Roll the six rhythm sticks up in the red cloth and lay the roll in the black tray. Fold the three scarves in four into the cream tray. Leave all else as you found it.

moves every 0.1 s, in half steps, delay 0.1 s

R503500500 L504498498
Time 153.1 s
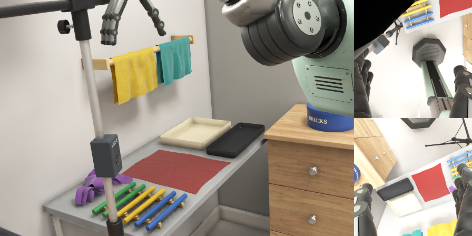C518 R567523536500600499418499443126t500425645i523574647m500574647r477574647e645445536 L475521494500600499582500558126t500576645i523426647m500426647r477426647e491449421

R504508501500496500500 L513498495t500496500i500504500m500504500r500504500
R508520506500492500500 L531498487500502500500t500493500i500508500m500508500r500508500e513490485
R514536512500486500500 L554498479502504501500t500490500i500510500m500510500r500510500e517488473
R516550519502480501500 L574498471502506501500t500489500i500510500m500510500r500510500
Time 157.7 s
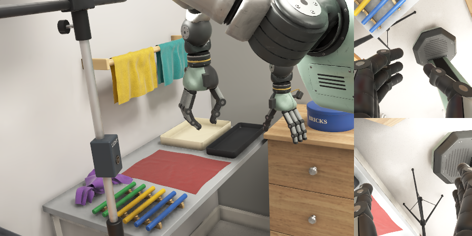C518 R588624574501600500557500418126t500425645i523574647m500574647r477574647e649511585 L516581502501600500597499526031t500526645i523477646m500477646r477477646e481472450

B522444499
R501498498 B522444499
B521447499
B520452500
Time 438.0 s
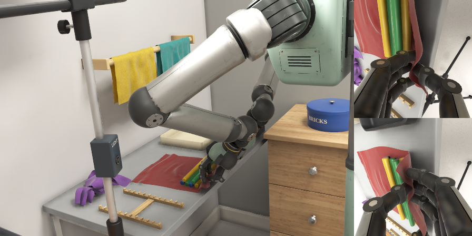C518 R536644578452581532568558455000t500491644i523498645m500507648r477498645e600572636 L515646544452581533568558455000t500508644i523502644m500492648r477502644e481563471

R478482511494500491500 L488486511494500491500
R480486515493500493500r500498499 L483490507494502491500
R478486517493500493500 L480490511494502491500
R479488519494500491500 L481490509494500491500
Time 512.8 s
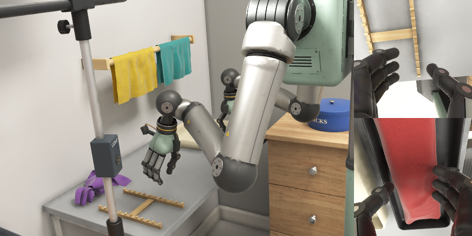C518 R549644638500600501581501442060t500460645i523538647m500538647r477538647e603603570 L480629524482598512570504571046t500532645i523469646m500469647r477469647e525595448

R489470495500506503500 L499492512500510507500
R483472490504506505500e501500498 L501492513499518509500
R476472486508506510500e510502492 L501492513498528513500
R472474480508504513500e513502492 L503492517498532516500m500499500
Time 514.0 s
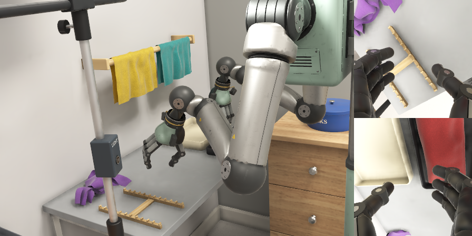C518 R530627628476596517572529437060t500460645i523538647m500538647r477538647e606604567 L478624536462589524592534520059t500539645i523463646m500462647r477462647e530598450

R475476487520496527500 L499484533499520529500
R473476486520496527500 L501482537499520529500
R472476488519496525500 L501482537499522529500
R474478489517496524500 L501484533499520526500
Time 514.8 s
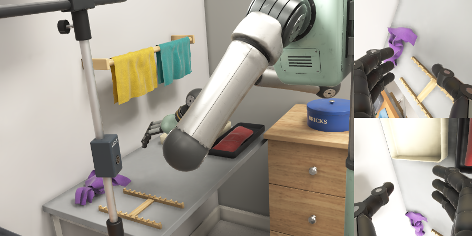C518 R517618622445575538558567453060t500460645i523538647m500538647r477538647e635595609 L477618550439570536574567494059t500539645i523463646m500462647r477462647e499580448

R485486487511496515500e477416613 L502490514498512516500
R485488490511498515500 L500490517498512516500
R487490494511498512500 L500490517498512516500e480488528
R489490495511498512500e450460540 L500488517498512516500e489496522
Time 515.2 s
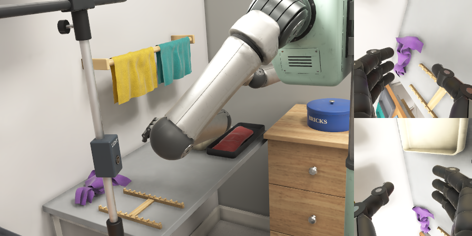C518 R513615621436564543551577460060t500460645i523538647m500538647r477538647e630577635 L476616554434563542564576488059t500539645i523463646m500462647r477462647e493575454

R489490492513498516500e445478520 L499488519501510520500e511516515
R487488494515498520500 L498488520505506523500e533538516
R485486497517500524500 L497486522510502527500e543546516
R483484500520502527500 L493484524513500531500e542542513
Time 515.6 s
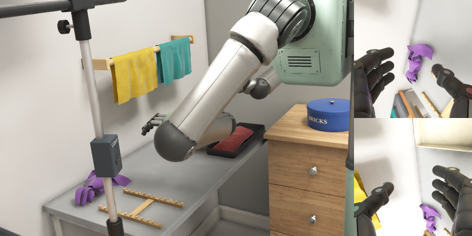C518 R509612621426548548538588471060t500460645i523538647m500538647r477538647e617572639 L475613560427548548548587487059t500539645i523463646m500462647r477462647e497581459

R482484502521502529500 L490482527513500534500e540536513
R482484502521502529500e494540464 L489482526514500532500e536530511
R483484503519502528500e504544459 L489482526514500532500e534528511
R482484502521502529500e504542459 L490482527515502535500e532526513
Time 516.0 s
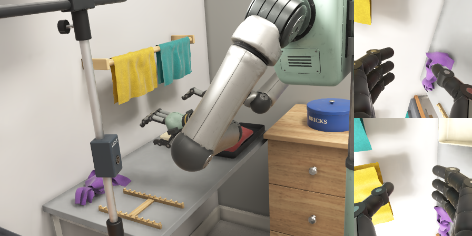C518 R505608621420527553521596483060t500460645i523538647m500538647r477538647e614577634 L472610565419527551529596495059t500539645i523463646m500462647r477462647e503586461

R480484503521502529500e500536461 L490482527515502535500e531524515
R480484503521500529500e499532463 L489484526514500532500e531522519
R479484502521500529500e498530462 L489482526514500532500e530520524
R479484502519500528500e492530460 L489482526513502534500e529518525
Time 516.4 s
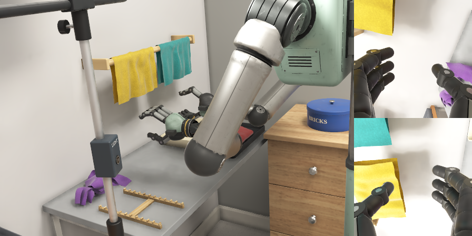C518 R500604622417497556497600501060t500460645i523538647m500538647r477538647e614587624 L469605573415497553501600507059t500539645i523463646m500462647r477462647e512593466

R478484504521500529500e486528458 L488482528515502535500e530518531
R478484504521500529500e481526457 L486482527516502533500e530518538
R480484503519500525500e480524456 L489484526514502529500e526514540
R484486501517500522500e479520461 L492488521510500524500e522510538
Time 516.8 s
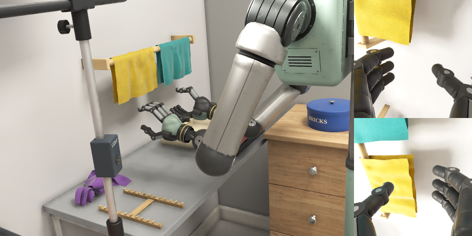C518 R495601623420474554478596514060t500460645i523538647m500538647r477538647e612591617 L466601578419474553479596516059t500539645i523463646m500462647r477462647e517596471

R491490499511500515500e481512472 L495490514507500517500e516506529
Re489506488 L499492504503500510500
L500496500
R503498500502500501500
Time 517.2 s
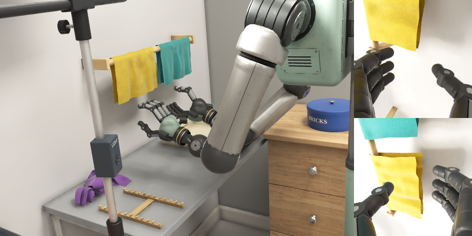C518 R493599623423463551469593520060t500460645i523538647m500538647r477538647e609594611 L465600581423463551469593520059t500539645i523463646m500462647r477462647e521598477

L501498498
R500498500
hold
hold
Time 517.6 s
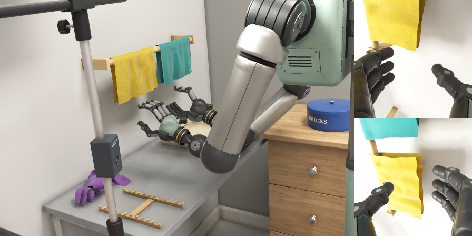C518 R493599624423462551469593521060t500460645i523538647m500538647r477538647e608594611 L465600581423463551469593520059t500539645i523463646m500462647r477462647e520598477

hold
L501498496
hold
hold
hold
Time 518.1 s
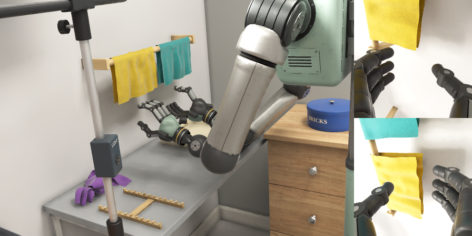C518 R493599624423462551469593521060t500460645i523538647m500538647r477538647e608594611 L465600581423463551469593520059t500539645i523463646m500462647r477462647e520598477

R493496503502500504500t500502500i500498500m500498500r500498500 L495496507502500504500t500498500i500502500m500502500r500502500
R484494508505500506500t500506500i500494500m500494500r500494500e485506482 L488494514504500508500t500494500i500505500m500506500r500506500e512502525
R474490513508500510500t500509500i500491500m500491500r500491500e476510471 L479492522508500510500t500491500i500509500m500509500r500509500e520504538
R470490518508500513500t500510500i500494500m500490500r500490500e465510463 L474494526510500514500t500493500i500506500m500506500r500502500e524504553
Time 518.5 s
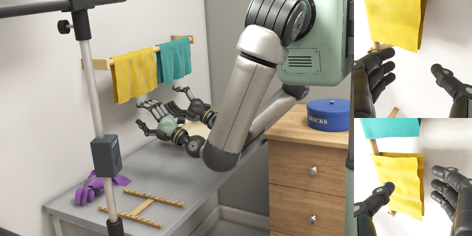C518 R490598625424458550465591523054t500463645i523535647m500535647r477535647e607595609 L463599583424459550465591522054t500537645i523465646m500465647r477466647e521598479

R466488520508500516500t500504500i500498500m500498500r500498500e456508459 L472490526511500515500t500495499i500502500m500502500r500502499e524500563
R466488520510500514500t500500501i500499500m500499500r500499500e451504455 L473490528510500514500t500499500i500501500m500501500r500502500e523496568
R470488515508500510500t500502500i500495500m500497500r500497500e457500464 L476492524508500510500t500497500i500504500m500504500r500505500e517492559
R475488514505500506500i500498500m500498500r500498500e460496477 L479490519504500508500t500496500m500505500r500505500e508490547
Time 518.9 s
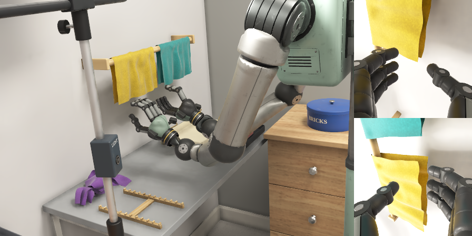C518 R483596630429447547456585529044t500468645i523530647m500530647r477530647e598597600 L456597589429447547456585529044t500531645i523470646m500470647r477469647e527598492

R478486514504500505500t500509498i500496499m500495499r500495499 L480488518i500502500m500502500r500502500e498486540
R478486514t500503500i500498500m500498500r500498500 L480488515503500502500t500490498i500504499m500505499r500504499
R482486512502500501500t500504499i500497499m500498499r500497499 L482484512t500499500i500500501m500501500r500501500
R486482510500500503500t500499501i500499500m500500501r500500501 L485482511500500503500t500496499i500503499m500504499r500504499
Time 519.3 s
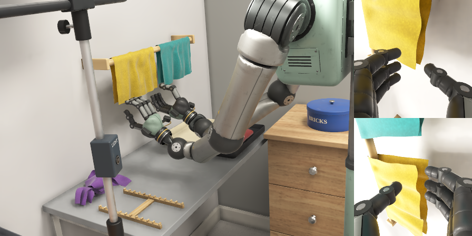C518 R477593633431444546453583531034t500473644i523526647m500526646r477526646e590595597 L452595593431443545453582531033t500525644i523474646m500474646r477474646e527595502

R491482506 L491482506t500503501i500500501m500499500r500500501
R494480501m500501500r500501500 L496482502
R497480500 L500480500
R500482500 L500480500
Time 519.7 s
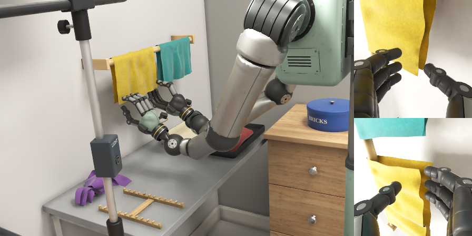C518 R475590635432443546452582531036t500473645i523526646m500526647r477526647e588594598 L449591595432443545452582531034t500526645i523474647m500475646r477474647e525594503

R500484500 L498484499
R500488500 L500488500r500500499
R503492500
L502496497
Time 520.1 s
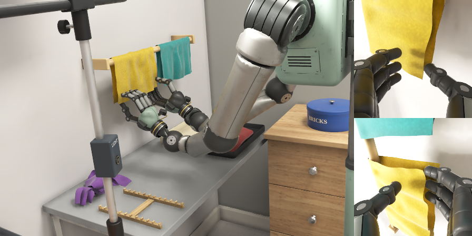C518 R475587635432443546452582531036t500472645i523526646m500526646r477526646e589593600 L449589595432443545452582531035t500527645i523474647m500474646r477474647e524594501

hold
hold
hold
hold
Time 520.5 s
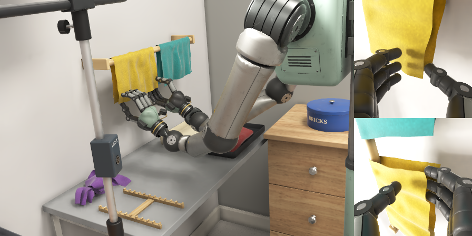C518 R475587635432443546452582531036t500472645i523526646m500526646r477526646e590593600 L449589595432443545452582531035t500527645i523474647m500474646r477474646e524594501

hold
hold
hold
hold
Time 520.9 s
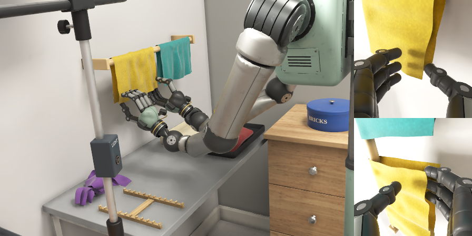C518 R475587635432443546452582531036t500472645i523526646m500526646r477526646e589593600 L449589595432443545452582531035t500527645i523474647m500474646r477474646e524594501

hold
hold
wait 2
R501496498 L501494498
L500492500
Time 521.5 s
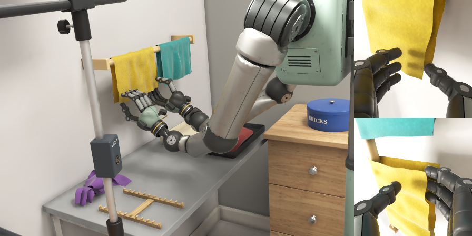C518 R475587635432443546452582531036t500472645i523526646m500526646r477526646e589593600 L449588595432443545452582531035t500527645i523474647m500474646r477474646e524594501

R501494498 L498492499
L498492499
hold
hold
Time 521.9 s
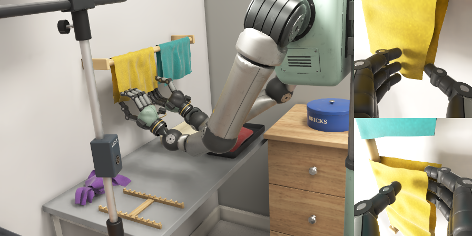C518 R475587635432443546452582531036t500472645i523526646m500526646r477526646e590593601 L449587595432443545452582531035t500527645i523474647m500474646r477474646e523594501

hold
hold
hold
R502496497
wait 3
Rt500504500i500497500m500497500r500497500 Lt500497500i500505499m500502500r500503500
Rt500505500i500495500m500496500r500496500 L503498500t500495500i500506499m500504500r500504500
Rt500505500m500496500r500496500 Lr500504500
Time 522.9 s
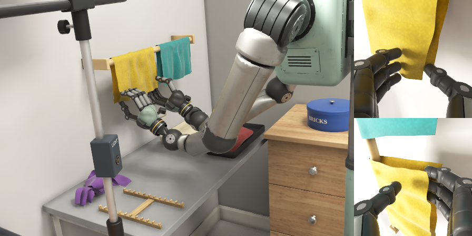C518 R475586635432443546452582531035t500473645i523525646m500526646r477526646e590593601 L449587595432443545452582531035t500527645i523475647m500474646r477475646e523594501

Rt500505500i500495500m500496500r500496500 Lt500495500i500505500m500504500r500504500
Rt500505500i500496500m500496500r500496500 Lt500495500i500504500m500504500r500504500
Rt500505500i500496500m500496500r500496500 Lt500495500i500504500r500504500
Rt500505500i500496500m500496500r500496500 Lt500495500i500504500m500504500r500504500
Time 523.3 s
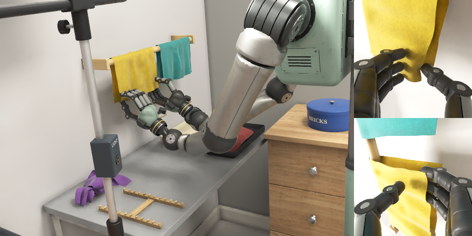C518 R475586635432443546452582531024t500479645i523520646m500521646r477521646e590593601 L449587595432443545452582531024t500521645i523481646m500479646r477479646e523594501

Rt500505500i500496500m500496500r500496500 Lt500495500i500504500m500504500r500504500
Rt500505500i500496500m500496500r500496500 Lt500495500i500504500r500504500
Rt500505500i500496500m500496500r500496500 Lt500495500i500504500m500504500r500504500
Rt500505500i500496500m500496500r500496500 Lt500495500i500504500m500504500r500504500
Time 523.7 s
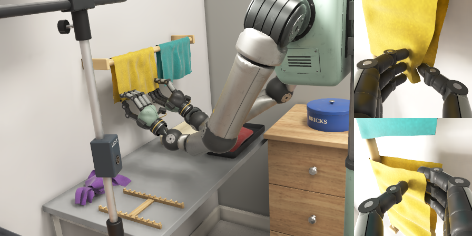C518 R475586635432443546452582531014t500484645i523515646m500516646r477516646e590593601 L449587595432443545452582531015t500516645i523486646m500483646r477484646e523594501

Rt500505500i500495500m500496500r500496500 Lt500495500i500504500r500504500
Rt500505500i500495500m500496500r500496500 Lt500495500i500505500m500504500r500504500
Rt500505500i500495500m500496500r500496500 Lt500495500i500505500m500504500r500504500
Rt500505500i500495500m500496500r500495500 Lt500495500i500505500m500504500r500504500
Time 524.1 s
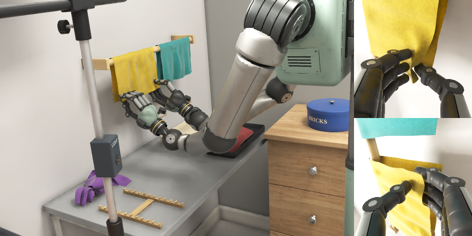C518 R475586635432443546452582531003t500490645i523509647m500511646r477511646e590593601 L449587595432443545452582531004t500510645i523491647m500488646r477489646e523594501

Rt500505500i500495500m500496500r500495500 Lt500495500i500505500m500504500r500504500
Rt500506500i500495500m500495500r500495500 Lt500495500i500505500m500504500r500504500
Ri500495500m500494500r500495500 Lt500494500i500505500m500505500r500504500
Rt500503499i500496500m500493499r500495500 Lm500506499r500504500
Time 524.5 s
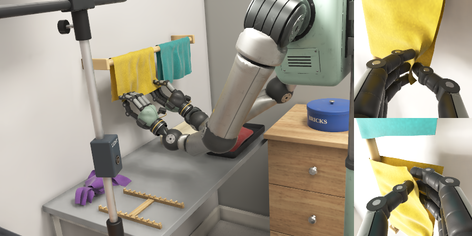C518 R475586635432443546452582531000t500493646i523504647m500510647r477506647e590593601 L449587595432443545452582531000t500507646i523495647m500489647r477493646e523594501

Ri500497500m500498499r500495500 Lt500498499i500503500m500502499r500505500
Rt500510496i500498499m500494497r500498499 Lr500505500
Rt500515493i500496497m500491496r500497497 Lt500491496i500503498m500507497r500501499
Rt500518492i500494497m500489496r500496497 Lt500486494i500505497m500509497r500502498
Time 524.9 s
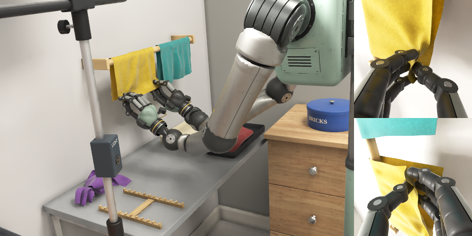C518 R475586635432443546452582531000t500493646i523501647m500510648r477501647e590593601 L449587595432443545452582531000t500507647i523499647m500489648r477498647e523594501

Rt500516492i500496498 Lt500482491i500507496m500511496r500503497
hold
Li500504498
Rm500486495
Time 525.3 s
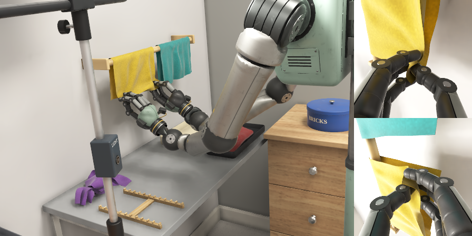C518 R475586635432443546452582531000t500497645i523496644m500512649r477499644e590593601 L449587595432443545452582531000t500504646i523503645m500487648r477501644e523594501

R502498497 L503498500t500485492
R501498496
hold
hold
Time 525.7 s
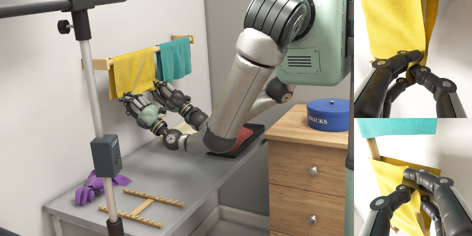C518 R475586634432443546452582531000t500497645i523496644m500512649r477499644e590593600 L449587596432443545452582531000t500503645i523503644m500486648r477501644e523594501

hold
L503496500
R501498498
hold
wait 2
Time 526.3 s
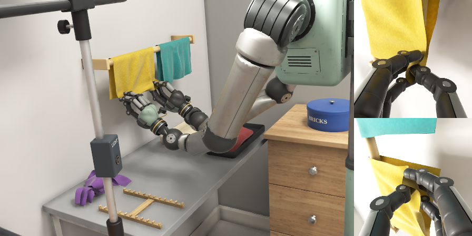C518 R474587634432443546452582531000t500498645i523496644m500513649r477499644e589593600 L449587596432443545452582531000t500503645i523504644m500486648r477501644e523594501

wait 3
R509500494500498497500 L507500493500502497500
R516502487499498494500 L516504487496504495500
R527506482496496492500 L528506481493504493500
R533508477492494490500 L534506475492506490500
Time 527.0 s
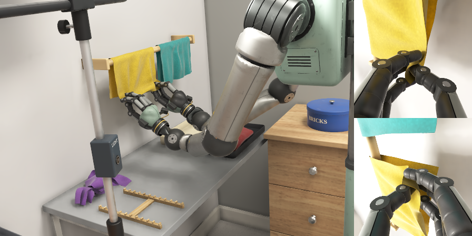C518 R477587633430445545454584530000t500498645i523496644m500513649r477499644e592594602 L451588594431446548455584531000t500503645i523504644m500486648r477501644e523595497

R536510477492492487500 L536508474492508487500
R536508477493492485500 L534508475492508487500
R534510475492492487500 L534508475491508489500
R535508478492492487500 L536508474491506489500e489500443
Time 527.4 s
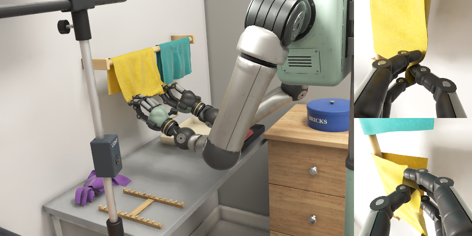C518 R484590628422456544462590522000t500498645i523496644m500513649r477499644e605595609 L459590589429456554465590527000t500503645i523504644m500486648r477501644e522598482

R538508473493492485500 L538508470489506488500e490498441
R544506470493492483500 L540506467488508486500
R546502466491492481500 L545502463485508482500
R548500463489492480500 L548500460485508482500
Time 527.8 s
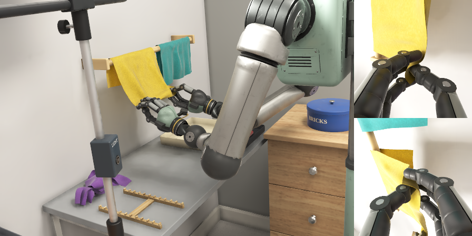C518 R492592622415469542472595514000t500498645i523496644m500513649r477499644e618593614 L467593583428469562476595520000t500503645i523504644m500486648r477501644e520598468

R546498462491492479500 L545498461484508484500
R546498462491492479500 L543496460483508483500
R540496464490492476500 L538496463482508480500
R535494468488494475500 L533494464482506480500e486478451
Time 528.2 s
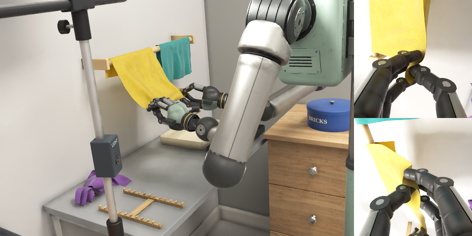C518 R502593613409487539488599505000t500498645i523496644m500513649r477499644e630590619 L477593575429487569491599509000t500503645i523504644m500486648r477501644e520595453

R529492469490494476500 L526490467481506482500e483476458
R525490471491492474500e517478524 L524488470479508481500
R517482475491492474500 L517484475481506482500
R510476483492494477500 L508478481483506483500
